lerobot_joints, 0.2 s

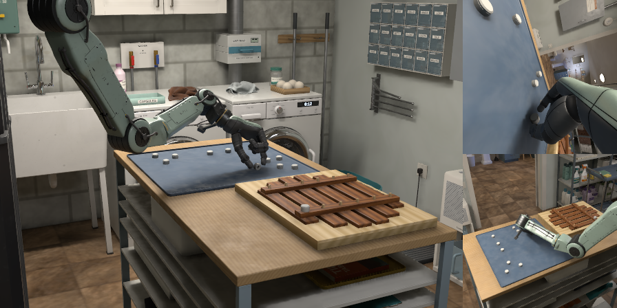R joints -37 26 78 -44 -77 12, 673 247 30, 17 -56 -81, 97 22 4, 18, tips 19 30 149, 20 82 150, 8 53 89, -13 49 80. Torso joints 695. Base. Camera 27 -1492 568, 30 92 -27, 95 -31 0
{"j1.pos": -37.1, "j2.pos": 25.6, "j3.pos": 77.9, "j4.pos": -44.4, "j5.pos": -76.7, "j6.pos": 12.4, "grip.pos": 16, "thumb_x.pos": 19.3, "thumb_y.pos": 30.4, "thumb_z.pos": 148.9, "index_x.pos": 20.3, "index_y.pos": 82.2, "index_z.pos": 150.1, "middle_x.pos": 8.0, "middle_y.pos": 52.7, "middle_z.pos": 89.2, "ring_x.pos": -13.4, "ring_y.pos": 48.6, "ring_z.pos": 79.6, "t1.pos": 695.2, "forward.pos": 0.0, "left.pos": 0.0, "turn_left.pos": 0.0}

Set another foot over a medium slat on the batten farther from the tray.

{"j1.pos": -39.8, "j2.pos": 27.1, "j3.pos": 72.0, "j4.pos": -53.0, "j5.pos": -77.1, "j6.pos": 13.7, "grip.pos": 16, "thumb_x.pos": 19.5, "thumb_y.pos": 30.3, "thumb_z.pos": 148.9, "index_x.pos": 20.2, "index_y.pos": 82.1, "index_z.pos": 150.1, "middle_x.pos": 8.0, "middle_y.pos": 52.8, "middle_z.pos": 89.5, "ring_x.pos": -13.4, "ring_y.pos": 48.7, "ring_z.pos": 79.7, "t1.pos": 695.2, "forward.pos": 0.0, "left.pos": 0.0, "turn_left.pos": 0.0}
